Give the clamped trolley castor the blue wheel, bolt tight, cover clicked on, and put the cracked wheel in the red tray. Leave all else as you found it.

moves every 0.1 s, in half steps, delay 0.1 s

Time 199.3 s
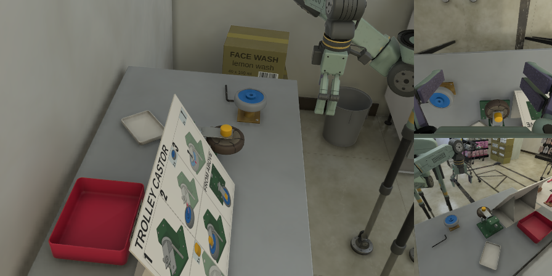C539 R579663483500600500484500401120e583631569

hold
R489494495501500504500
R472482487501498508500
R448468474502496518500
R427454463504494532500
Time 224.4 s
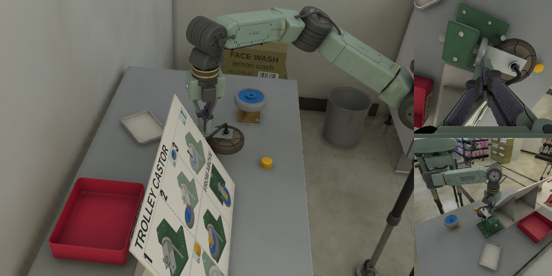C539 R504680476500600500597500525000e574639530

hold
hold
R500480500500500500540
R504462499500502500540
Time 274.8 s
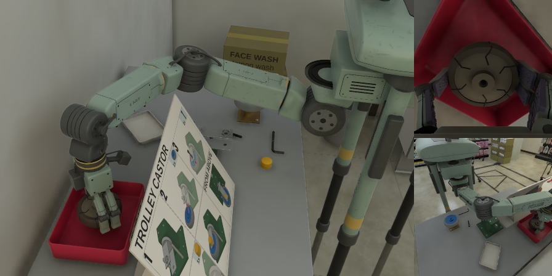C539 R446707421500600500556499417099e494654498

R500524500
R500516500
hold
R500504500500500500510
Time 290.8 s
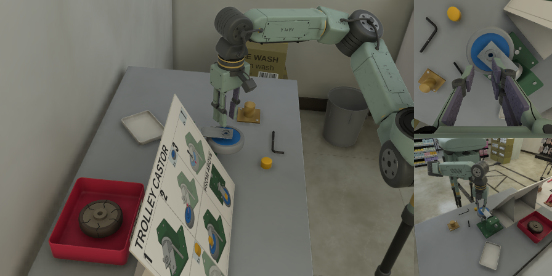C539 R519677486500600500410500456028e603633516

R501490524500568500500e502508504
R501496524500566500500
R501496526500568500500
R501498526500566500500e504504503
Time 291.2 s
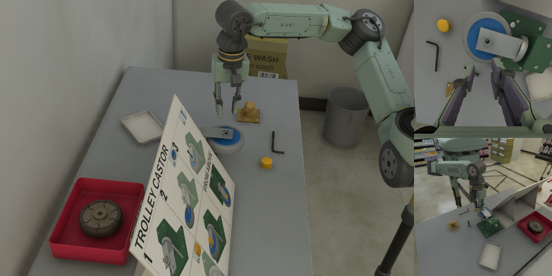C539 R519676491500600500400500497028e605633516

R501502526500568500500e505510505
R501506526500566500500
R501508526500566500500
R501512526500568500500e503510506
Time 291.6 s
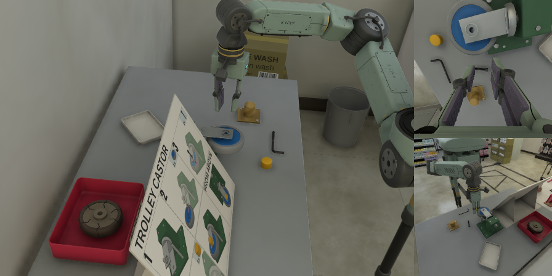C539 R520677496500600500410500544028e606633516

R501516526500568498500e501518510
R501520524500568500500
R501522524502568500500
R501526524502568500500e505516507
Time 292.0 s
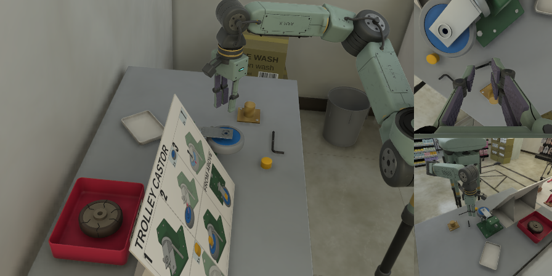C539 R520681501500600500441500581028e608635517

R501528524500568500500e503526512
R501532524500566500500
R501536524500568500500
R501540520500568500500
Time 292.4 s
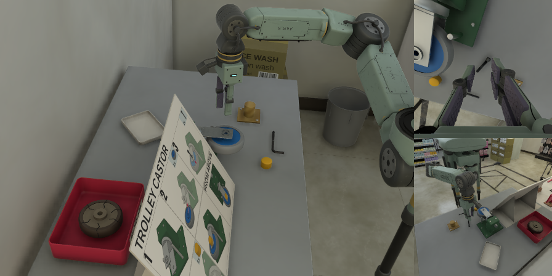C539 R520689507500600500493500600028e609638519

R500544518500566500500e502528512
R500546516500562500500e504538516
R502546512500558500500
R501536508500544500500
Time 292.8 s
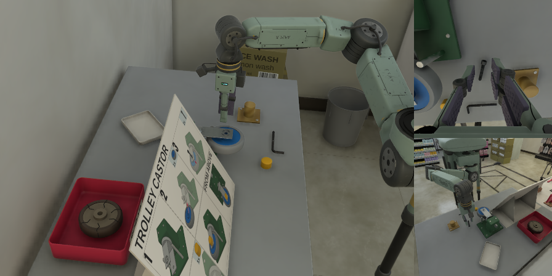C539 R520697510500600500532500595028e609643521

R501524504500530500500
R500512502500514500500
R500504500
hold
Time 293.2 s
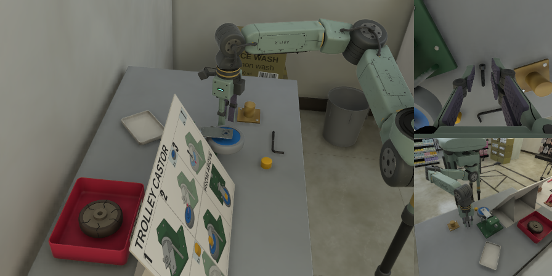C539 R520701510500600500544500590028e610643521

hold
R500514500500496500500
R500526498500494500500
R500532498500494500500
R500528500
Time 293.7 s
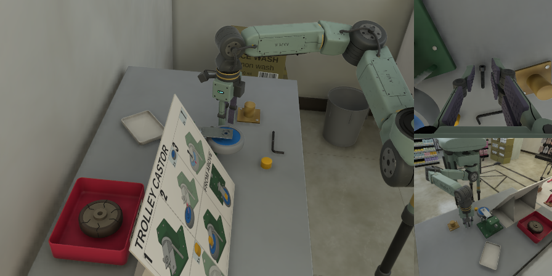C539 R520704510500600500542500591028e610645522

R500524500
R500516500
R500508500
hold
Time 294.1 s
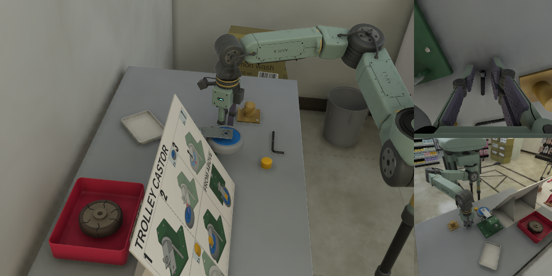C539 R520708510500600500541500591028e610647522

hold
R500500500500500500472
hold
hold
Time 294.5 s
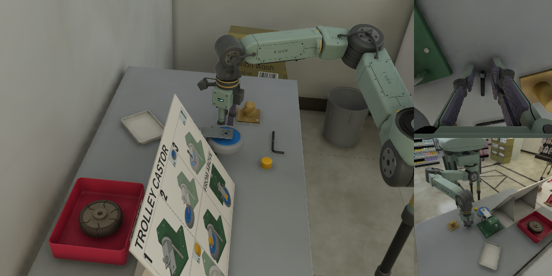C539 R520708510500600500541500591021e610647522

hold
hold
hold
hold
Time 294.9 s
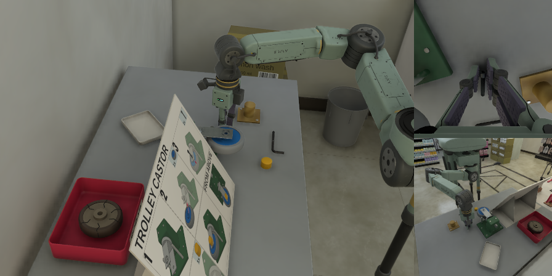C539 R520708510500600500541500591012e610647522

hold
hold
hold
R500484500500498502500
R500464498499496504500
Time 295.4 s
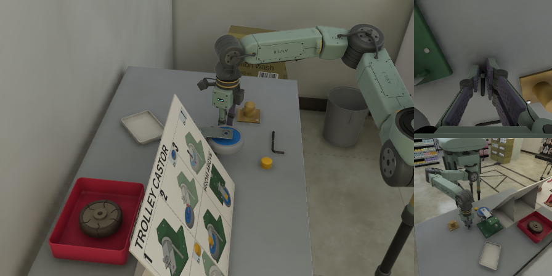C539 R520708510500600500541500591012e610647522

R503444490494490515500
R505430477489484524500
R510430466484478532500
R511432458483474538500
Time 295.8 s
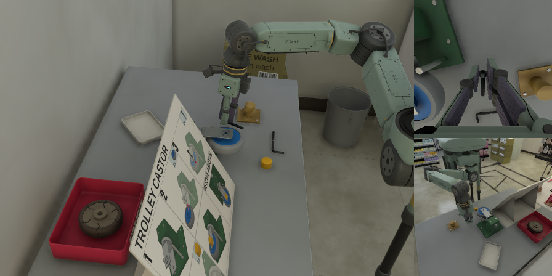C539 R521693505482598490527515595012e619646523

R509436457485474544500
R507440457488474546500
R505448461490476546500
R504452465490478546500
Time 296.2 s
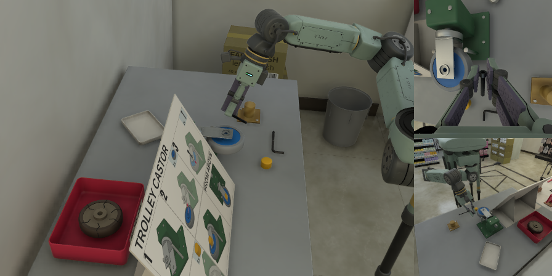C539 R523681496454586477503527596012e634656524

R502454466492480549500
R500456466494482551500
R500464470498484551500
R498468470498484551500
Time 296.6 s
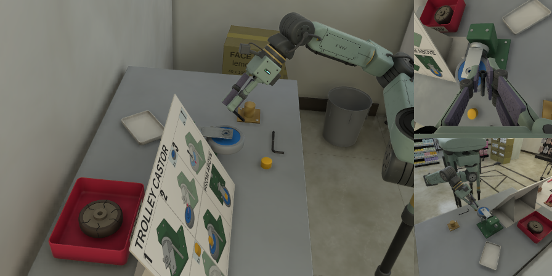C539 R523673490433567468483528594012e644673524

R498474470501486552500
R496480472501488552500
R496488472503492554500
R497498474505494554500
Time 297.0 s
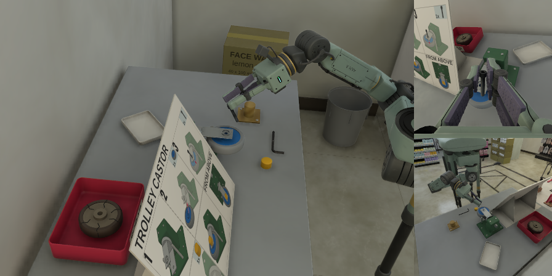C539 R522668484416538462466517592012e648695520

R497506476504494550500
R497512480506496546500
R498512486504498534500
R499510492503498522500
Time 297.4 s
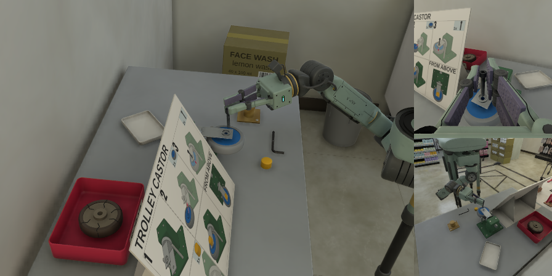C539 R522670480409511460460502592012e649720509

hold
R500502500500500502500
R500500500
hold
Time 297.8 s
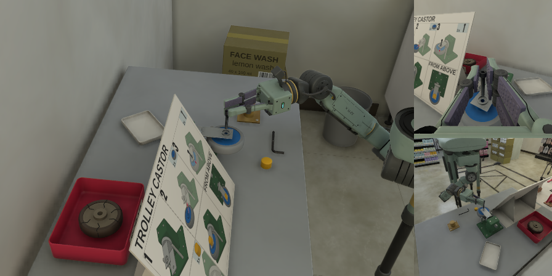C539 R522671479409507460460500592012e648723507

R500502500
R498512500
R498522498502500500500
R500522498
R500518500
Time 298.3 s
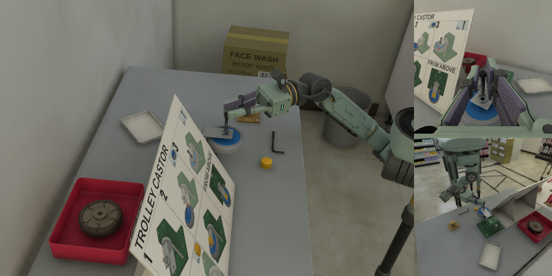C539 R522674479409507460460499592012e649726505

R500514500
R500510500
R500506500
hold
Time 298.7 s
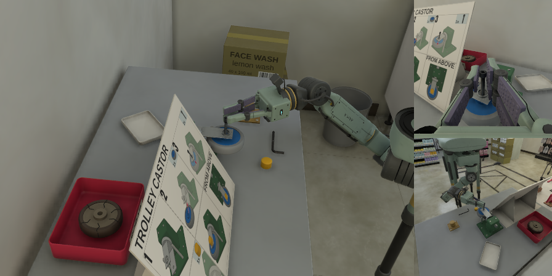C539 R522676479409507460460499592012e649728503

hold
hold
R500506500
R500514500
R500520500
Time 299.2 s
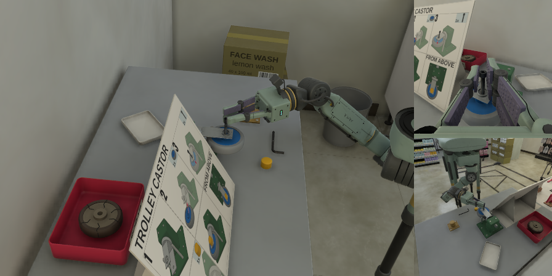C539 R522678479409508460460499592012e649729502

R500520500
R500520500
R500516500500500500510
hold
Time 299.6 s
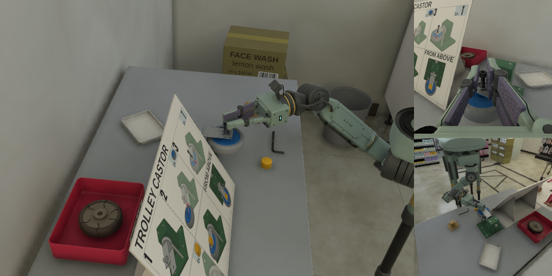C539 R522681479409507460460499592012e650732499

R500504500502500498500
R500500500505500491500
R500498500508500483500
R498496498512500470490
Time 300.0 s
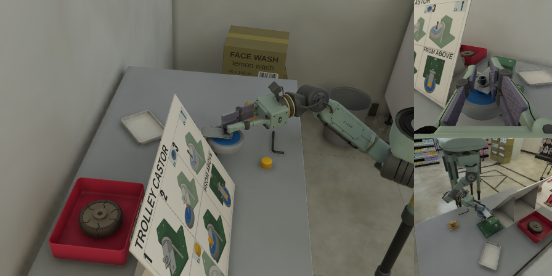C539 R522682479409512460460499591022e650727503

R498496498515500462500
R496496499519500455500
R496496499520500451500
R494498497522500449500
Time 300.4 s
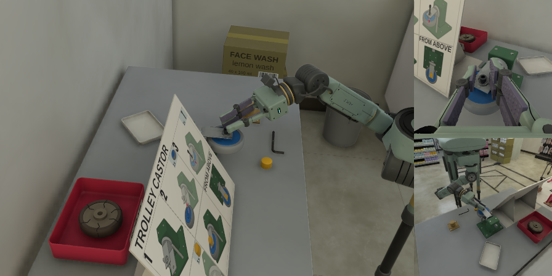C539 R521681479419546464459499591021e646700519

R494498497522500449500
R495502495522500449500
R496502497522502449500
R494504497522502451500
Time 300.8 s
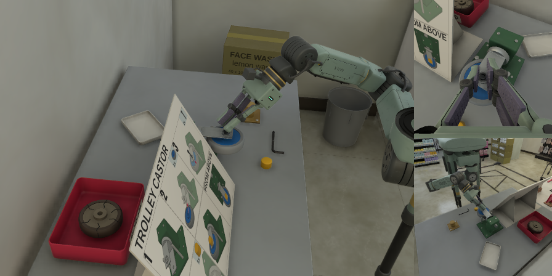C539 R520681478438574473459499591012e633669526

R492504497522500449500
R492508497522500449500
R491510495522500449500
R493512495520500453500
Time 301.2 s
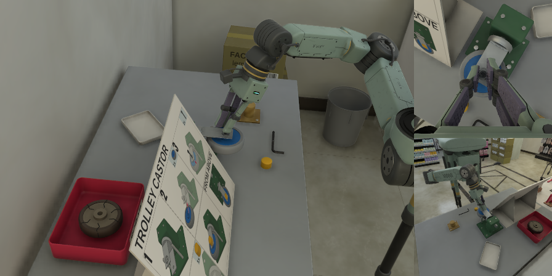C539 R518682478474596489460499592012e613647522

R494514497517500460500
R496514497512500468500
R498512496509500477500
hold
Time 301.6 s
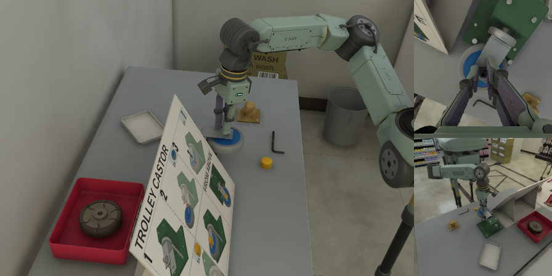C539 R517683477496600499460499592013e599637516

hold
R500506498498500500500
R500506498498500500497
R500506498498502500494
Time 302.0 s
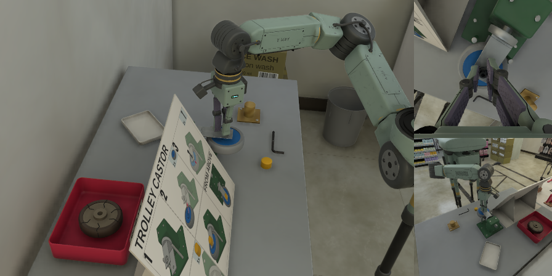C539 R517683477500600502460498592012e597637516

R500506500498512500494
R500506500498524500494
R500506500498540500500e504498499
R500506500498552500500e499516506
